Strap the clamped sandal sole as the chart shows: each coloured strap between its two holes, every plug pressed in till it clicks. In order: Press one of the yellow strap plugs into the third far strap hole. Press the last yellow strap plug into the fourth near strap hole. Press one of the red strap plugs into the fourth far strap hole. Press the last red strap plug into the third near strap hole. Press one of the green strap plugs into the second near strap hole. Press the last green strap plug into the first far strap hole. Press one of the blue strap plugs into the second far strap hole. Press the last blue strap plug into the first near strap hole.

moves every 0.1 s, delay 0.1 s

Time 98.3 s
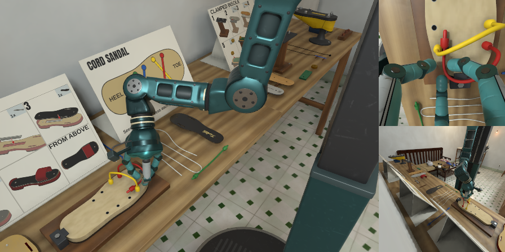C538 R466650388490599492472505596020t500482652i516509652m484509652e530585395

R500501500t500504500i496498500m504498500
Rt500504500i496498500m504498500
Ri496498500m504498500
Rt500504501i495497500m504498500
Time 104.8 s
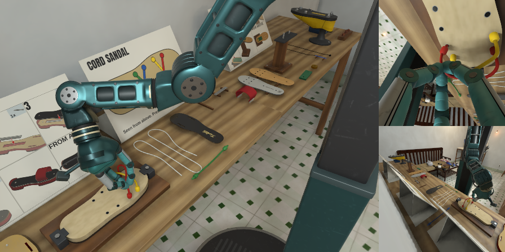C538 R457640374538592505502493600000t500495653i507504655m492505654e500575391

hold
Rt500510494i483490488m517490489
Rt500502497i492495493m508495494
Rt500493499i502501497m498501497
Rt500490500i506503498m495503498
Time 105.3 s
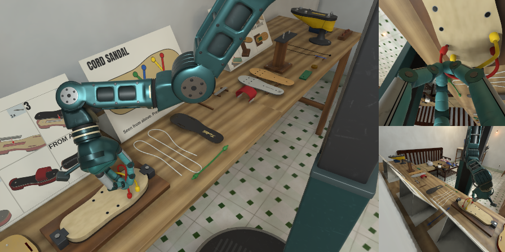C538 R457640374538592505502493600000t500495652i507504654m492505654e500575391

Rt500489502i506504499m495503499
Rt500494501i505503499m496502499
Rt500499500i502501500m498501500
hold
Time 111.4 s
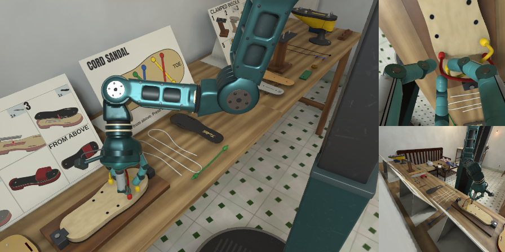C538 R458641376499600501498499600020t500482652i516509652m484509652e524584392

R510472511507479512500
R515484517508475514500
R516493519509473516500
R515498518509473516500
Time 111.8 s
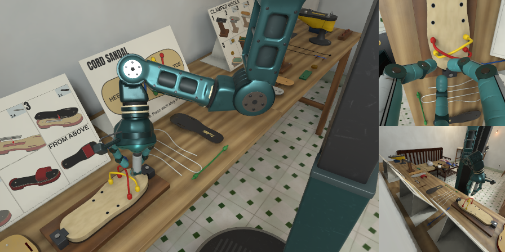C538 R464630383474596508463482591020t500482652i516509652m484509652e537585392

R514501517509473515500
R513503517509473514500
R510503513509472513500
R507503509510471512500
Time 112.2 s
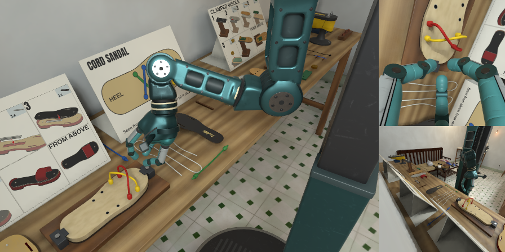C538 R468631389453588505439463570020t500482652i516509652m484509652e548585391

R508503510510470510500
R510504514510470508500
R511504514509470506500
R511503514509469505500
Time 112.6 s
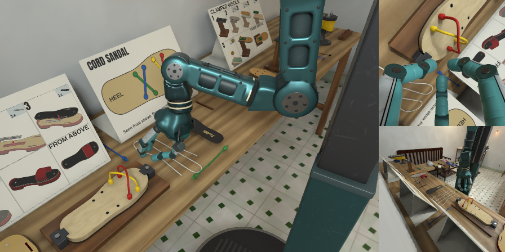C538 R472632394441580490421445526020t500482652i516509652m484509652e556584388

R512503513509469504500
R511503512509469503500
R511503511508468501500
R511503511508468500500
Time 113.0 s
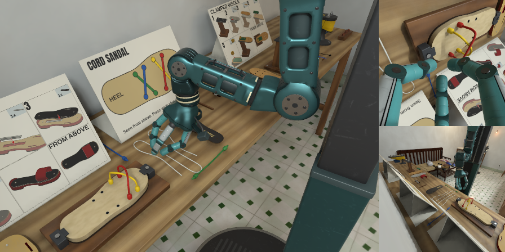C538 R477633399444579475421440486020t500482652i516509652m484509652e556584386

R511502510507468500500
R511502509507468499500
R511502508507468499500
R511502507507468499500
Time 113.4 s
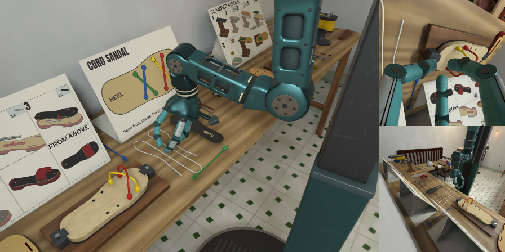C538 R482634403461583460438444445020t500482652i516509652m484509652e552584386

R512502506507468499500
R511502505507468499500
R511502504507469498500
R512502504508469497500
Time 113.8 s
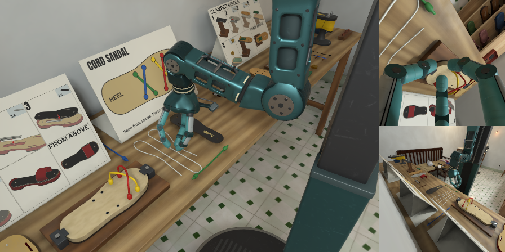C538 R489636406487588455476453415020t500482652i516509652m484509652e550584387

R512502503508469496500
R513502502508469495500
R513502502508469494500
R513502501507469493500
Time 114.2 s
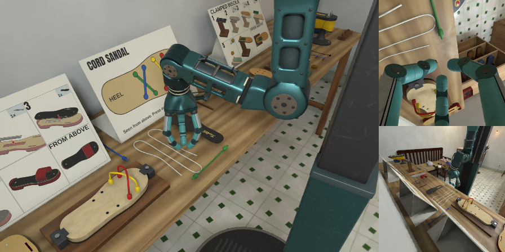C538 R494636407510593464511463408020t500482652i516509652m484509652e551584388

R513503501507470491500
R513503501507471490500
R513503501506470489500
R514504500505470488500
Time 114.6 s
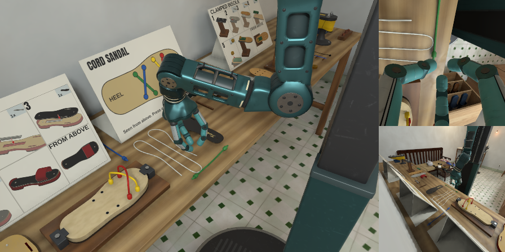C538 R502638409538592488552468421020t500482652i516509652m484509652e553584390

R515505501505471488500
R515505502505471488500
R516506502505471488500
R518508503506471488500
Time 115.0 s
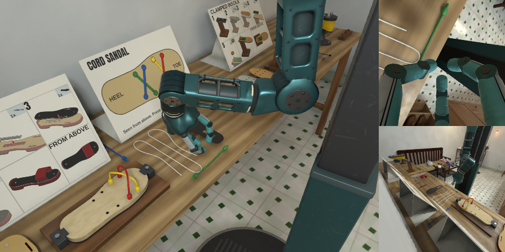C538 R509640410554582517575461447020t500482652i516509652m484509652e557584392

R518510504509471493500
R517511504511472497500
R517513505514472499500
R516515507515473499500
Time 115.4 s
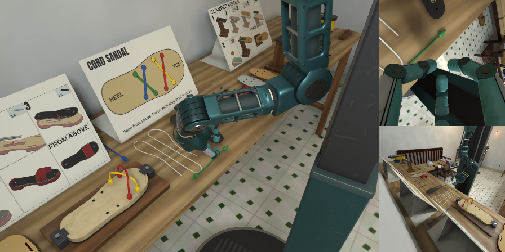C538 R515644413548573548588461473020t500482652i516509652m484509652e564582398

R513517509514476497500
R510519510512480496500
R508519511508487497500
R506516511503494499500
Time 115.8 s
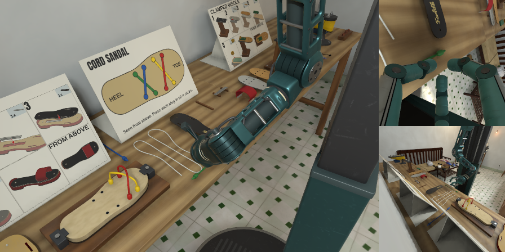C538 R520652419528558577591460497020t500482652i516509652m484509652e563580413

R503509507
R502503502
hold
R500500500500500500500
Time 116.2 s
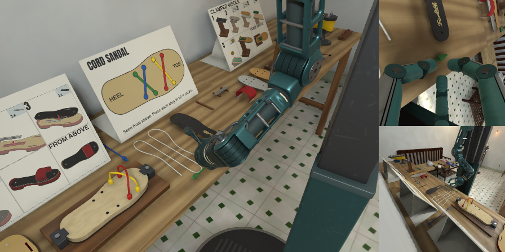C538 R521654420527558577591460499020t500482652i516509652m484509652e564579413

R500501501
R502504506
R504507511500501499500
R506509514
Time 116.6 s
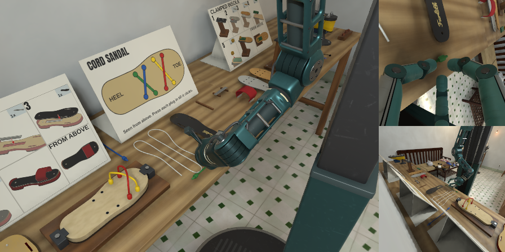C538 R522656423528557577591459498020t500482652i516509652m484509652e566579412

R506510514
R504509512
R502507508t500502500i498499500m502499500
R501506505t500504500i496498500m504498500
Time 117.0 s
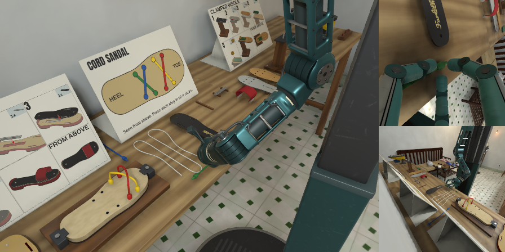C538 R524660428528557577591459498020t500482652i516509652m484509652e569579409

R501505502i496498500
R500504500t500504500i496497500m504498500
R499504499t500504500i495497500m504498500
R500503500t500504500m504498500
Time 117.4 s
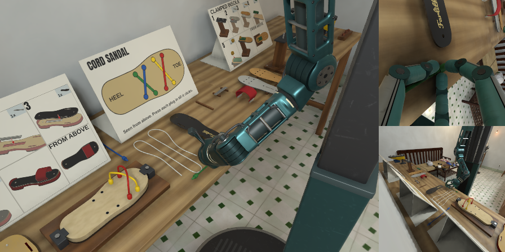C538 R524662428528557577591459498010t500487652i512507653m488507652e569579407

Rt500504501i495497500m504498500
Rt500504501i495497500m504498500
Rt500505500i495497500m505497500
Ri495497499m506497499
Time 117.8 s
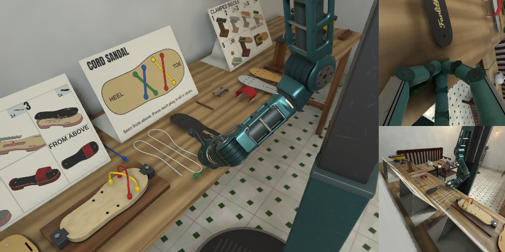C538 R524662428528557577591459498002t500491653i507504653m491505654e569579407

Rt500501499i494496499m507496499
Rt500505498i495497497m505497497
Rt500509496i490494494m511494494
R501498501m511494493
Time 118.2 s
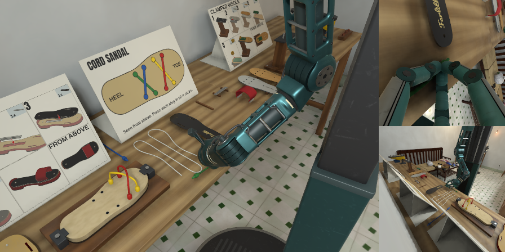C538 R524662428528557577591459498000t500491654i506503654m492505654e569579407

R500494500t500509496
R500488500i490494494
R500484500t500510495
R501489500t500509496i491495495m510494494
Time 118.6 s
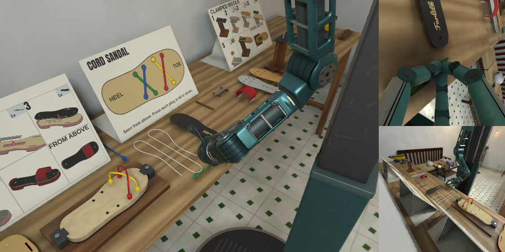C538 R524658428528558577591459498000t500491654i505503654m492505654e570578408

hold
hold
hold
hold
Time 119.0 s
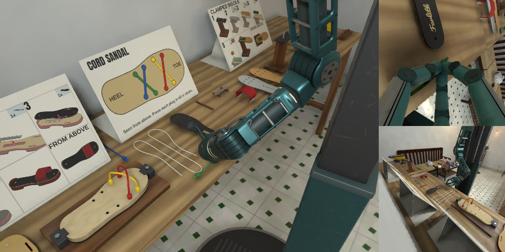C538 R524656428528557577591459498000t500491654i505503654m492505654e572578409

hold
hold
hold
R500490500501500500500
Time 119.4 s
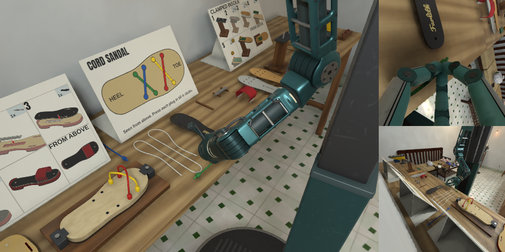C538 R524656428528557577591459498000t500491654i505503654m492505654e572578409

R500478500502500501500
R501467500504499501500
R500458500507498502500i490494494
R501451500507499506500t500510495i489494493m512493493
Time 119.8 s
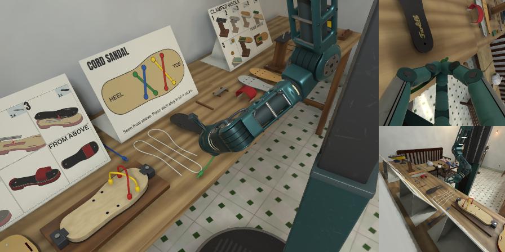C538 R524642428525553581592461497000t500492654i505503654m492505654e573575417

R501448500506502511500t500511494i487493492m513492492
R499446499505503514500t500509496i490494494m510494494
R497447497503504516500
R488451491499504518500
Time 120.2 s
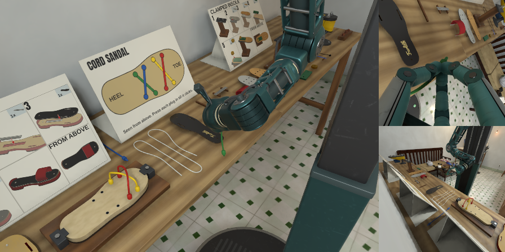C538 R524619428517553583598481492000t500492654i505503654m492504654e567571432

R478457484494505520500
R470468478489506520500
R465478475485506520500t500510495i489494493m512493493
R462486474484506520500t500511494i488493492m513493492
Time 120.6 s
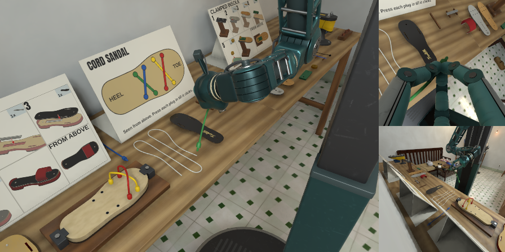C538 R511605419505570571598509485000t500492654i505503654m492504654e568574425

R462492474484506520500t500512494i487492492m514492491
R461495474483507519500
R460497474482508517500t500509496i491495494m510494494
R459497472481509514500
